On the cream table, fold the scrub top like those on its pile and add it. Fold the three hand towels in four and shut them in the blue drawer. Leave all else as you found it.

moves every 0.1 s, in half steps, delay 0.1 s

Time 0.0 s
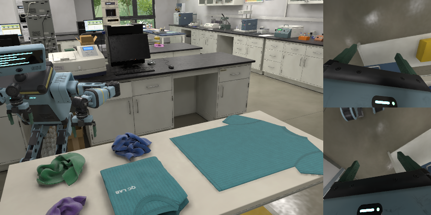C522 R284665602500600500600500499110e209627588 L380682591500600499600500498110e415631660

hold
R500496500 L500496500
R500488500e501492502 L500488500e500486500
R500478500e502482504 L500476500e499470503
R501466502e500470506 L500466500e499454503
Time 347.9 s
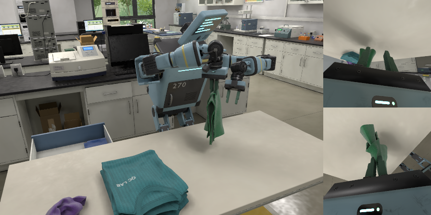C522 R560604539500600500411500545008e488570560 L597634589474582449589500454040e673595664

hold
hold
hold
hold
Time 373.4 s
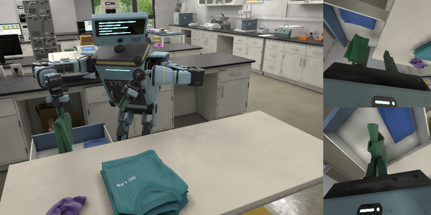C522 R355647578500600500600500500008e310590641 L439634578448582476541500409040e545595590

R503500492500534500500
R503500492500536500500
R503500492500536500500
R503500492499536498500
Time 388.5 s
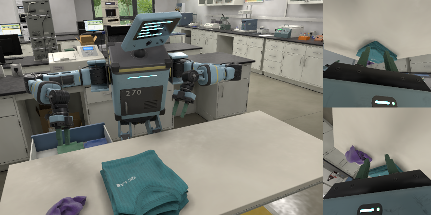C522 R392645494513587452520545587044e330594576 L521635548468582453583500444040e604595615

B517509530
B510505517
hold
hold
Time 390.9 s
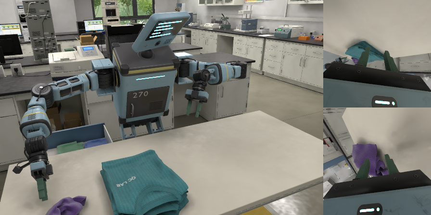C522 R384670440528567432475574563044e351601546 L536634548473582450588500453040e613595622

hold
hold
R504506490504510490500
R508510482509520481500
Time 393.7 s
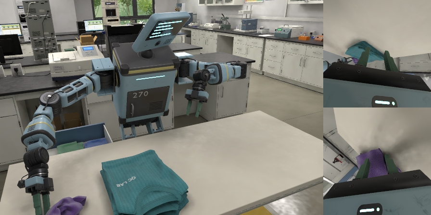C522 R388676426528568432511568573044e364609535 L536634549473582450588500453040e613595622

R507500480
R506500489
hold
hold
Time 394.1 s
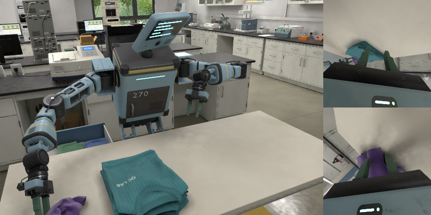C522 R390676423528568432511568573044e368611532 L536634549473582450588500453040e613595622

hold
R499500498500500500492
hold
hold
R498500501500500500492
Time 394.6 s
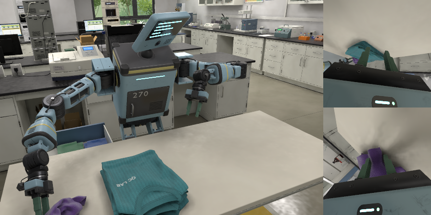C522 R390676423528568432511568573036e369611532 L536634549473582450588500453040e613595622

hold
R500500500500500500492
hold
R500500500500500500492
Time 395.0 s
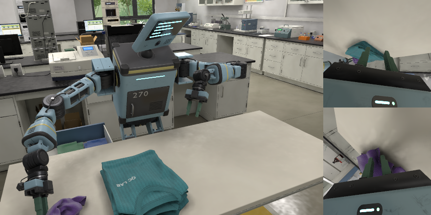C522 R389676423528568432511568573020e369611532 L536634549473582450588500453040e613595622

hold
R500500500500500500495
hold
R500500500500500500497
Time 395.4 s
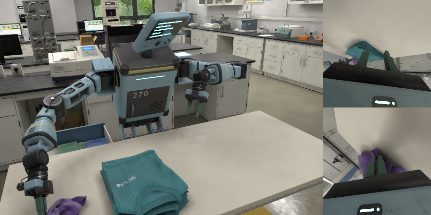C522 R389676423528568432511568573005e369611532 L536634549473582450588500453040e613595622

hold
hold
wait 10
R504472509504504498500e486468502
R503446518507506495500e472446510
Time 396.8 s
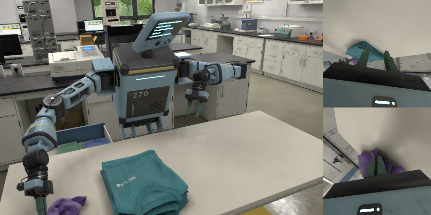C522 R389676423528568432511568573004e369611532 L536634549473582450588500453040e613595622

R501434523508508494500
R504438524510508494500
R505438522511508495500
R502438521509506496500
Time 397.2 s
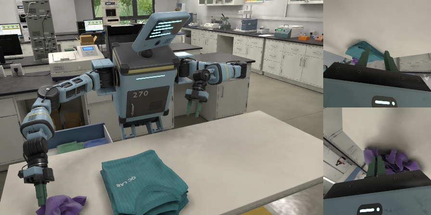C522 R390663427526571434518563575004e362600536 L536634549473582450588500453040e613595622

R502436521508508494500
R504436524510508494500
R506428534511512491500
R506420545511514489500
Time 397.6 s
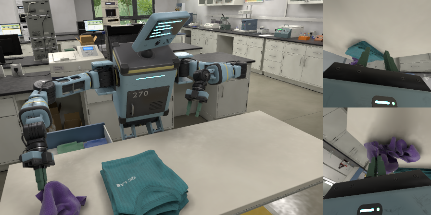C522 R391649432525574437525558578004e357594540 L536634549473582450588500453040e613595622

R505416550511516489500e469474535 Le499500498
R506416552511516489500e474476532
R508416551511516489500
R507416549511516489500
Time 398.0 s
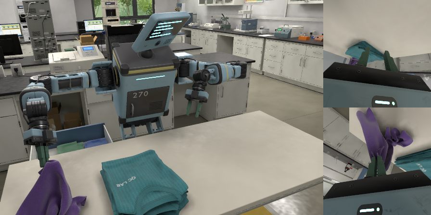C522 R392631442523576440538550578004e351588547 L536634549473582450588500453040e613595622

R505416550512516488500
R506416552512516488500
R508416551512516488500
R508416551511516489500
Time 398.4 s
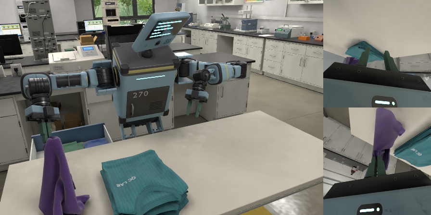C522 R393613453522579443552540576004e347586552 L536634549473582450588500453040e613595622

R508414551511516489500
R507418553512518488500
R512432566517518489500
R517446582520518490500
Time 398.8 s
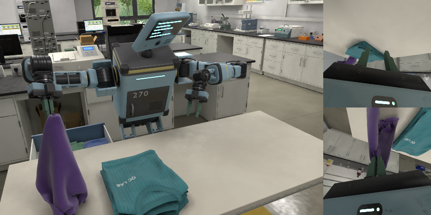C522 R395595464521582446564530571004e347583554 L536634549473582450588500453040e613595622

R518450590522518491500e499494503
R519450594522518491500e503496497
R519454594524520490500e504488498
R520454591524520490500
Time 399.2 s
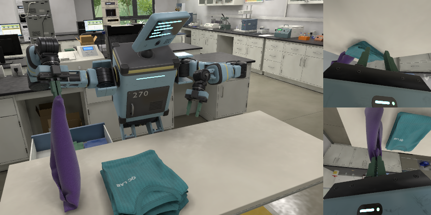C522 R398583483520587455575515564004e346582554 L536634549473582450588500453040e613595622

R520450591524518490500
R524456590522516491500
R540486575518512492500
R558520556516508496500
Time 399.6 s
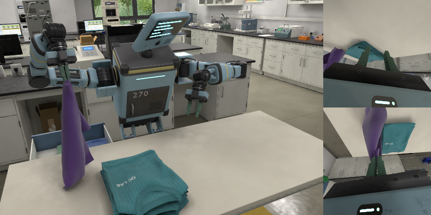C522 R403573502521592466585500553004e347577554 L536634549473582450588500453040e613595622

R567538546516506498500
R568538543514506496500
R566536544514506496500
R565536547514506496500e513484490
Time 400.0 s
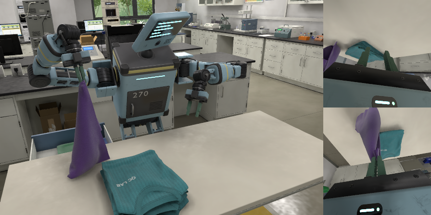C522 R416579513521594474588494548004e349576552 L536634548473582450588500453040e613595622

R565536547512504497500e514486488
R565534547512504497500e520488481
R564536545514506496500e524486479
R564536545514506496500
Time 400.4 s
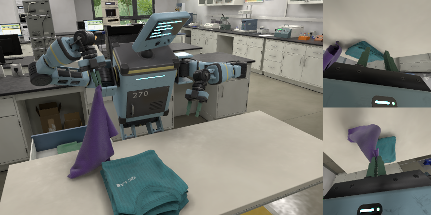C522 R430587523521596482589489543004e353573548 L536634549473582450588500453040e613595622

R564534545512506497500
R559532543512506497500
R537520528
R513508510504502498500
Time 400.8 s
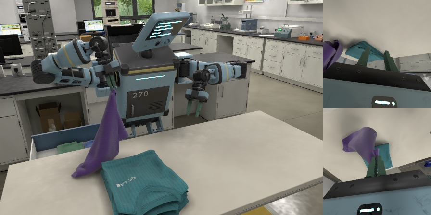C522 R443594532522597489591484538004e360570543 L536634549473582450588500453040e613595622

hold
hold
hold
hold
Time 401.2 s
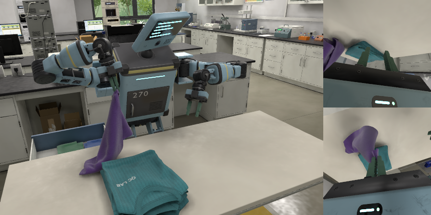C522 R445595534522597490591483537004e360570542 L536634549473582450588500453040e613595622

hold
hold
hold
hold
